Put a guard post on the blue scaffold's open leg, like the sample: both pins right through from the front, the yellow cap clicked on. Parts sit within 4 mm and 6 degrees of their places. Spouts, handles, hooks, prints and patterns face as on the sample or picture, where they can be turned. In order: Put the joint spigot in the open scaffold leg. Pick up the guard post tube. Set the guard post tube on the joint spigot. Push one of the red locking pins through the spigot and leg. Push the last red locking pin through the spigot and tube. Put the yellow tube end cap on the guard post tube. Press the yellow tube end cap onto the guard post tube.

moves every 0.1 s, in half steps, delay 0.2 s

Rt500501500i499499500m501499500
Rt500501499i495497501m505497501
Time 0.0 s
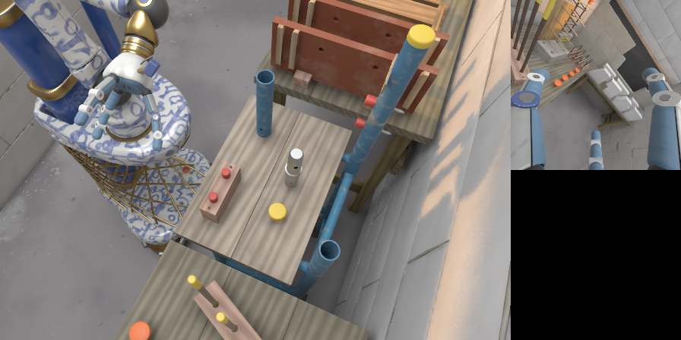C565 R429650339477530407406470514142t500418647i571541647m429541647e368632427

Rt500501499i481489506m519489506
Rt500502499i481489505m519489505
Rt500504500i481489504m519489504
Rt500505501i481489502m519489502
Rt500507501i481489500m519489500
Rt500508501i481489499m519489499
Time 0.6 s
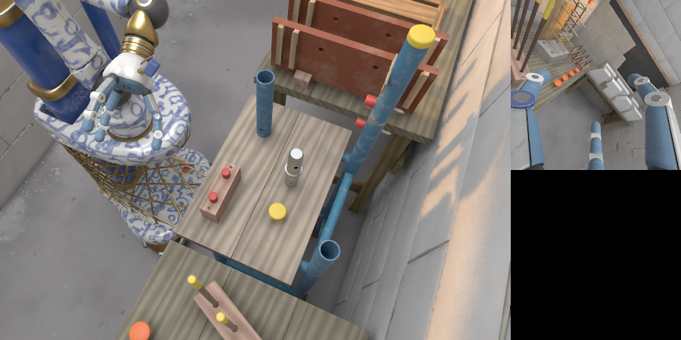C565 R429650339477530407406470514111t500422646i549528652m451528652e368632427

Rt500506500i481489497m519489497
Ri483490497m517490497
Ri485491497m515491497
Rt500499500i486492497m514492497
Ri489494497m511494497
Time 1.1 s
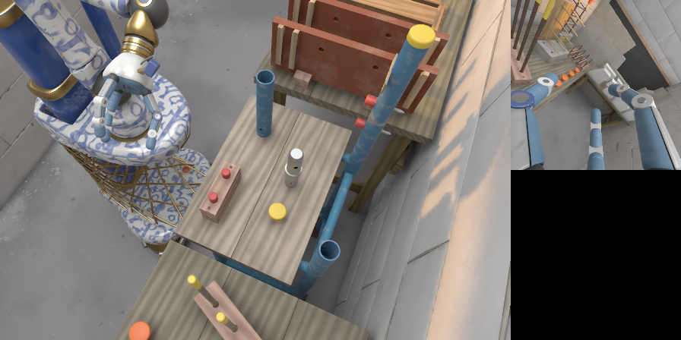C565 R429650339477530407406470514063t500431647i522512650m478512650e368632427

hold
R500496500
R500484500e500484500
R500470500e500468500
R500458500e500460500
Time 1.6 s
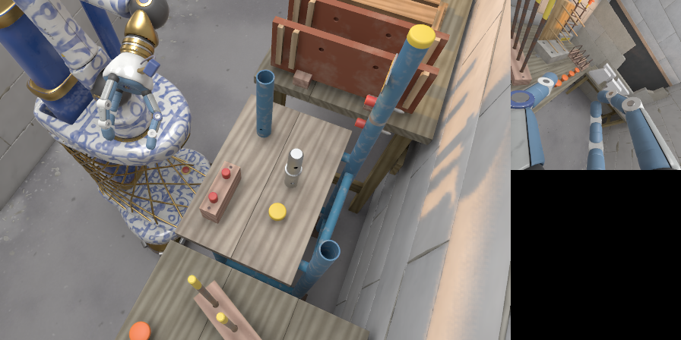C565 R429650339477530407406470514045t500430647i509505647m491505647e368631427

R500448500e500460500
R500452500e500460500
R500458500e500460500
R500460500e500460500
R500462500e500460500
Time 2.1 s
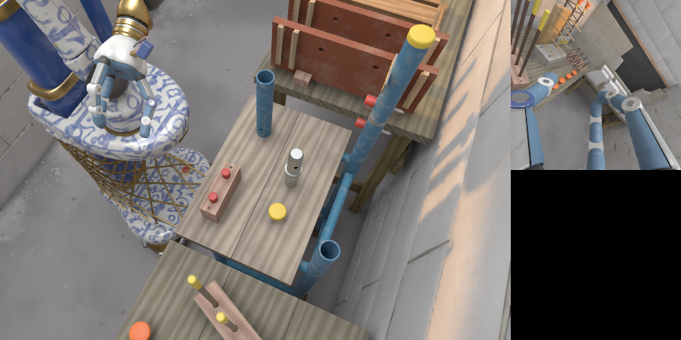C565 R429637339477530407406470514044t500430647i509505647m491505647e368620427

R500464500e500460500
R501462498e500460500
R501460498e500460500
R500460500e500460500
R500466500e500460500
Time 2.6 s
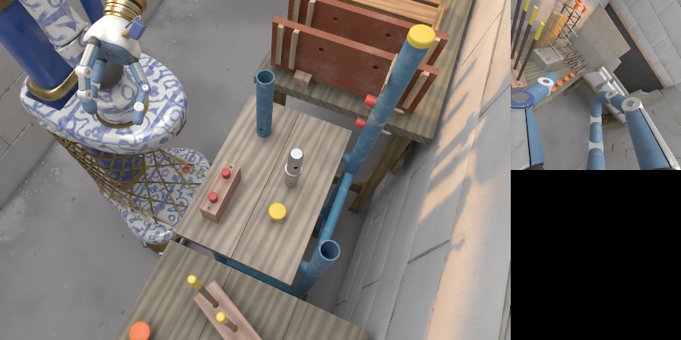C565 R429627339477530407406470514044t500430647i509505647m491505647e368609427

R500478500e500464500
hold
hold
hold
hold
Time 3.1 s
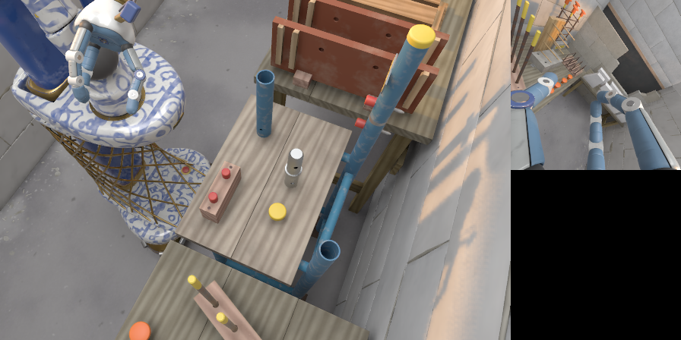C565 R429621339477530407406470514044t500430647i509505647m491505647e368602427

hold
B500496500
B499486500
B498474500
B497465500
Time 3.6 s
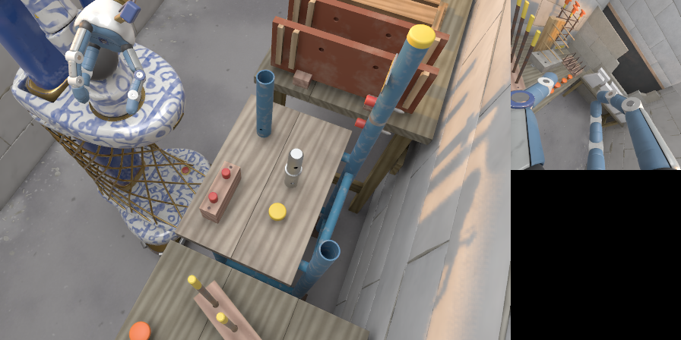C565 R428620338477529407406470514044t500430647i509505647m491505647e367602425

B497459499
B497458499
B498462500
B498468500
B498478499
